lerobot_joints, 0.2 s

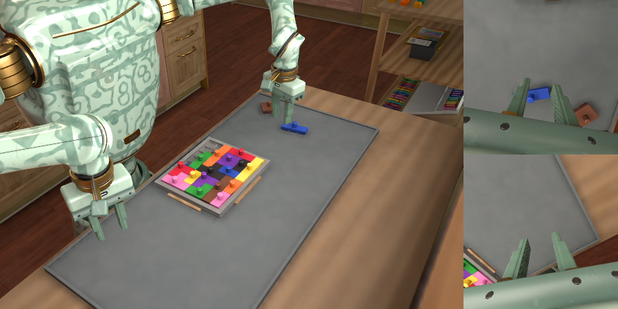R joints 107 67 -96 121 -122 106 41, 434 -302 917, 0 0 -100, -35 -94 0, 34. L joints 115 52 -115 109 120 -88 -24, 485 259 877, -1 -1 -100, -97 25 1, 33. Torso joints 247. Base. Camera 929 -578 1491, -47 63 -62, 82 57 -3
{"right_j1.pos": 107.2, "right_j2.pos": 67.1, "right_j3.pos": -96.3, "right_j4.pos": 121.2, "right_j5.pos": -122.4, "right_j6.pos": 106.3, "right_j7.pos": 40.8, "right_grip.pos": 31, "left_j1.pos": 115.1, "left_j2.pos": 51.9, "left_j3.pos": -114.7, "left_j4.pos": 109.1, "left_j5.pos": 120.0, "left_j6.pos": -88.2, "left_j7.pos": -24.0, "left_grip.pos": 30, "t1.pos": 247.2, "forward.pos": 0.0, "left.pos": 0.0, "turn_left.pos": 0.0}

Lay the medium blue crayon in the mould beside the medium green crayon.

{"right_j1.pos": 107.2, "right_j2.pos": 67.1, "right_j3.pos": -96.3, "right_j4.pos": 121.2, "right_j5.pos": -122.4, "right_j6.pos": 106.3, "right_j7.pos": 40.8, "right_grip.pos": 31, "left_j1.pos": 112.6, "left_j2.pos": 54.4, "left_j3.pos": -114.0, "left_j4.pos": 104.0, "left_j5.pos": 118.9, "left_j6.pos": -88.1, "left_j7.pos": -31.1, "left_grip.pos": 30, "t1.pos": 247.2, "forward.pos": 0.0, "left.pos": -0.1, "turn_left.pos": 0.0}
